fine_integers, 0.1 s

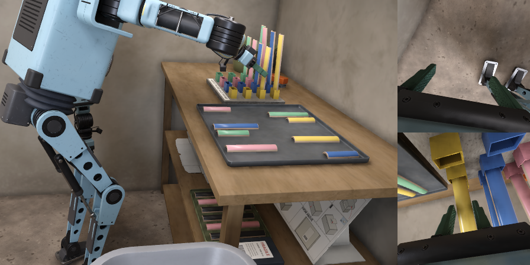R 608 -345 945, 74 -36 -57, 44 90 1, 35. L 143 322 378, 1 0 -100, 1 -100 0, 110. Base. Camera -475 -1332 1287, 58 72 -39, 80 -60 7
60758,-34522,94524,5016,21351,-2513,3480,14261,32168,37815,31402,112,92,11000,0,0,0

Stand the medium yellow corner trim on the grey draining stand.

60793,-34515,94467,5024,21357,-2497,4092,14266,32162,37818,31404,111,90,11000,22,12,1
